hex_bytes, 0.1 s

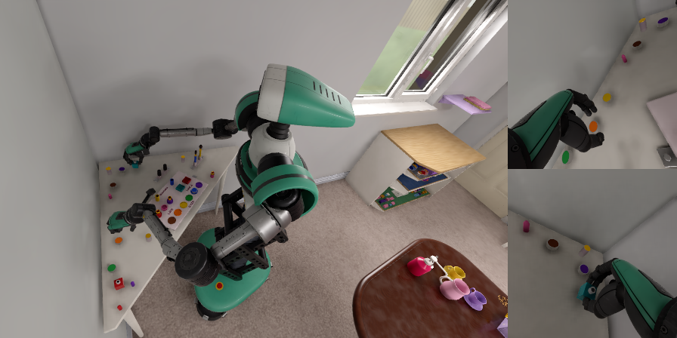R -423 969 873, -2 100 0, -100 -2 -10, 25, tips 15 27 124, 24 66 126, 6 67 125, -10 40 65, -21 39 58. L -328 950 487, 0 100 0, 99 0 -11, 41, tips 15 -19 125, 23 -74 125, 7 -74 125, -10 -40 66, -22 -39 60. Base. Camera 1019, 16 70 70, 97 -23 0

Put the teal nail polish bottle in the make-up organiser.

8677557547FF7FD729E5E7FD7F48078008008008008008008008007ED8008008007827B986F7F57FC792932800800800800800800800800800800800800800800800800800800
